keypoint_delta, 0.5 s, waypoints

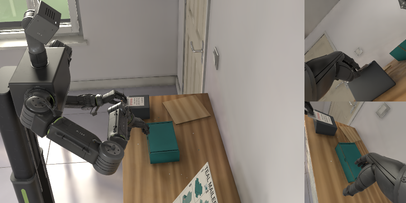R -97 1244 1396, -4 100 -3, 79 5 61, 74, tips 12 -4 104, 18 82 105, 3 83 105, -10 83 102, -24 83 89. L -172 1320 1741, 89 46 3, -46 89 -1, 0, tips 13 -35 104, 20 -46 106, 5 -47 106, -8 -34 54, -18 -33 49. Base. Camera 1397, -1 60 80, 100 2 0

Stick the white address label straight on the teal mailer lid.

R501500500503501503496500498t500500500i500499500m500500500r500499500l501501500 L491485500506491500507481500t502482491i497512495m499512494r500500496l500500497 B500500500
